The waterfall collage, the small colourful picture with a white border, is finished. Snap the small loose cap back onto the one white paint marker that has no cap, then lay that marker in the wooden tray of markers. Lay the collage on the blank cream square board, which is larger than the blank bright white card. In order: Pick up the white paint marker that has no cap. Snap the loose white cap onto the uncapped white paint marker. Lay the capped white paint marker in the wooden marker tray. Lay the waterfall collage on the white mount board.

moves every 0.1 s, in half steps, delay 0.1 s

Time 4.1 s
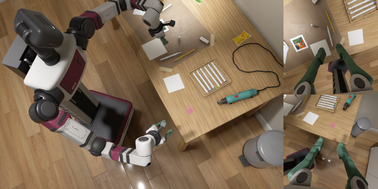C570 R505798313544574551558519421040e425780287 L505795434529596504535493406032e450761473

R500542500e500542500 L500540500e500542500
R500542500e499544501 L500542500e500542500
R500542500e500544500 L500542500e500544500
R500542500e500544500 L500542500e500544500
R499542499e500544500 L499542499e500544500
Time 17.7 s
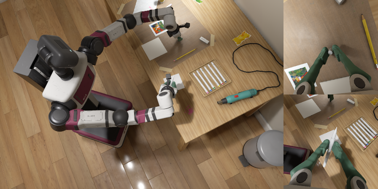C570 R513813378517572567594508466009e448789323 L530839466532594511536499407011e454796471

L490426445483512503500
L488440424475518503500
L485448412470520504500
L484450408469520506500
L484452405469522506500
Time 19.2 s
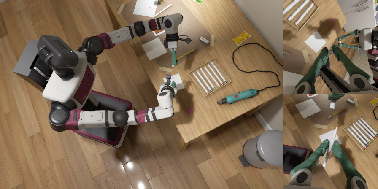C570 R513813378517572567594508466009e448789323 L517797396506573432492432427011e471793453

L493492470490506501500
L496498487
hold
L500500500
hold
L501500499
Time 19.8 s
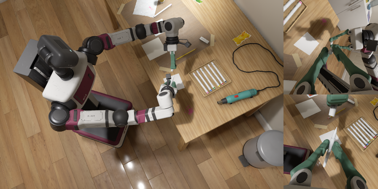C570 R513813378517572567594508466009e448789323 L516796392504570428490429430011e472794450

L508506491
L515512484
L513516482501500499500
L506518480
L498518479
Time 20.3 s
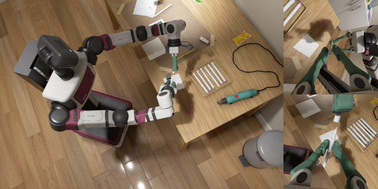C570 R513813378517572567594508466009e448789323 L519798389504570429490429430011e473796447

L493520482
L490520482
L491518483
L493516484
L494514486
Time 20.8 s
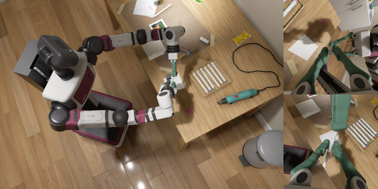C570 R513813378517572567594508466009e448789323 L517804384504570429490429430011e472801445

L494510489
L494510489
hold
hold
hold
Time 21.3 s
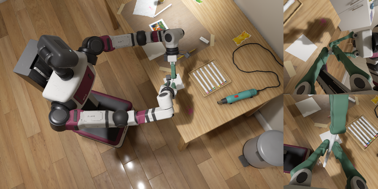C570 R513814377517573566594509466009e448789323 L516805383505570429490430430011e472802444

L499500499
L501494504
L503492506
L503492506
hold
hold
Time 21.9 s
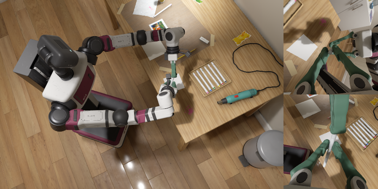C570 R513813378518572567594508466009e448788323 L517804384504570429490429430011e472800445

hold
L500498503499500499517
hold
hold
hold
hold
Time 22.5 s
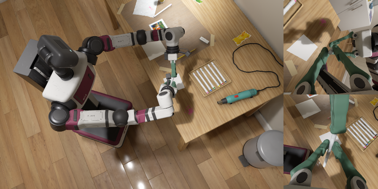C570 R513813378517572567594508466009e448789323 L517803384504570429489429430018e472800445

hold
hold
hold
L504488510500500500504
L510468530501498499500
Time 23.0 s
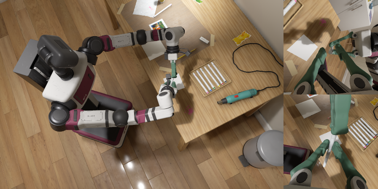C570 R513813378517572567594508466009e448789323 L517802385504570428489429430028e472800445

L506466534504498496500
L496480521504498493500
R500500500503504506500 L489494509504498490500
R501498501510512515500 L484502502506498489500
R503498503516518521500 L482504499507496487500
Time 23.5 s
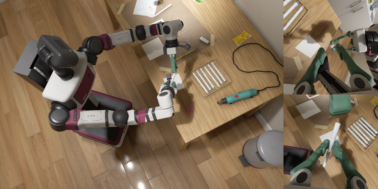C570 R513813378516571569592515463009e449788323 L516798390511572432486433427032e471796451

R503498503517520523500 L482504499506496489500
R503498503516520524500 L482506499506498489500
R504498504516520524500 L482506499506498489500
R506496503517520523500 L482506499507498490500
R504496501517518523500 L482504499507498490500
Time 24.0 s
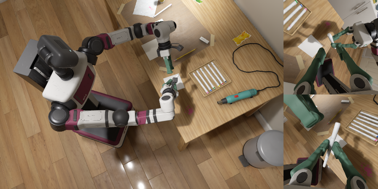C570 R514812379515563576577541451009e449787322 L511799390522574437481440423032e468798455

R504498501516518524500 L482504499506498489500
R504498504516520524500 L482504499506496489500
R504498504517520523500 L482504499504496490500
R504498504517518523500 L482504499504498490500
R506498503516518524500 L482504499506498489500
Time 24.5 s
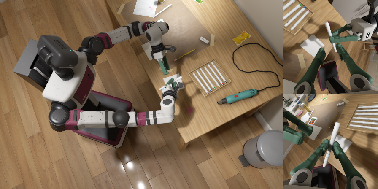C570 R515812380516553583556564448009e449788322 L506801389532574441477446419032e465799459

R503498503516520524500 L482504499506498489500
R503496503517520523500 L482504499507498490500
R506496503517518523500 L482504499507498490500
R506498503516518524500 L482504499506496489500
R504498504516520524500 L482504499506496489500
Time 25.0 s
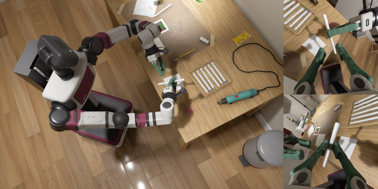C570 R517811380520544587529582451009e447792322 L501802389541574447474453415032e463798462

R504498504517520523500 L484506499506498489500
R503498503516518521500 L487508496506498491500
R504498501513514518500 L494514492506498494496
R503498500509510514500 L506522486504500496500
R501500501504506507500 L514528480
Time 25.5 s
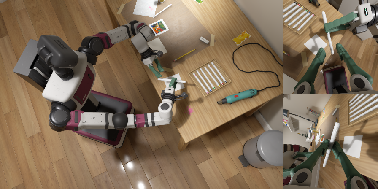C570 R518810381526537589506591460009e446798322 L499805387548573451472460413032e463802460

L520532477
R500500500 L518528482
L513520487
L507510493
hold
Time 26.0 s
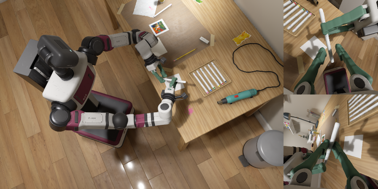C570 R518810381526537589505592460009e445799322 L503812383548573451472460413028e463811453

L500500500
L500500500499498499472
hold
L500500500500500500500
hold
hold
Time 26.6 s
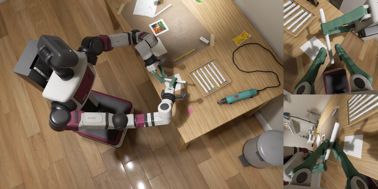C570 R518810381526537589505592460009e445799322 L504812383549572451472460413018e463811453

hold
L497498500
hold
hold
hold
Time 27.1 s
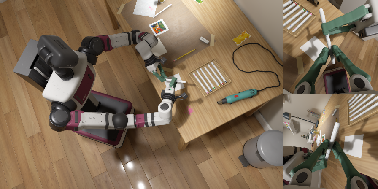C570 R518810381526537589505592461009e445799322 L504812383549572451473460413009e462811453

R501502499500500500519
hold
R501500499
hold
hold
hold
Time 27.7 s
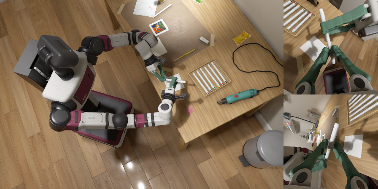C570 R518810381526537589505592461025e446798322 L503812383549572451472460413009e463811453

hold
hold
R496492479500502500522 L514504506507506499500
R487476439499502499500 L540510514517514494500
R485468410497502494532 L557514519523520491500
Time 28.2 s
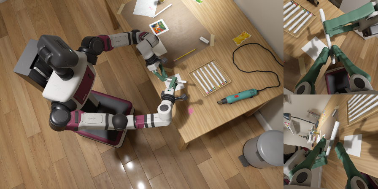C570 R517808375527537589505591460028e444801318 L507813385547575453467465412009e463810452

R494466401493504490500 L561514521527520490500
R499466401489506486500 L562516522527520490500
R501466402486508483500 L562516522527522490500
R501468402483510483500 L561514524527522490500
R498466400483510483500 L561514524527520487500
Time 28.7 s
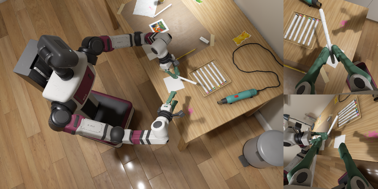C570 R516799348539543581514585449058e441802301 L525818391544581462447490416009e468808447

R492466400480508483500 L561514524527520487500
R484466403477508483500 L562514522527522490500
R480466404477510483500 L562514522527522490500
R474466404476510485500 L562514525525520489500
R467466405473508485500 L562512525527520487500
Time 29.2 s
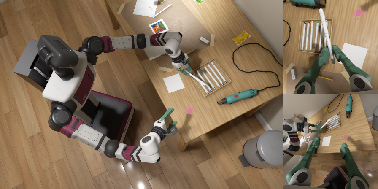C570 R511790321554552567520569431060e436799284 L542822397545585474431515429009e473804440

R463466410472510486500 L564512524528522489500
R458468414470510487500 L562514522528522489500
R459470420469508489500 L564514524527520487500
R463474435474506492500 L562512522525520489500
R473482456482506496500 L560510522524520490500
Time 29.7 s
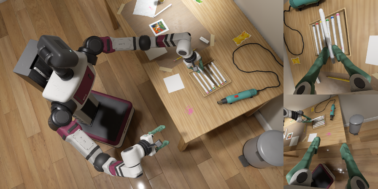C570 R500781298565560547521545413060e426793268 L559826403549586485420537452009e478796432

R484492476489504497500 L551508520521516490500
R494496492 L537506514516512493500
L521504507510506496500
L509500503504502496500
hold
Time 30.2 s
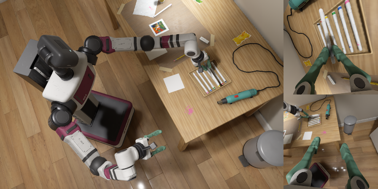C570 R498780295567561542519541411060e424792266 L567828406552585491418546465009e481789427

hold
hold
L500524500
L500548503
L500552503
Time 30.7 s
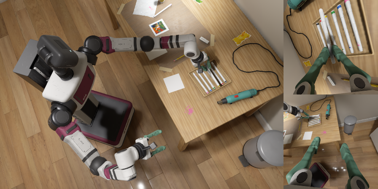C570 R498780295566561543520541411060e424792266 L567833406552585491419546465009e480791427

L500542500
L499528499
L500516500500500500510
L500506500500500500509
hold
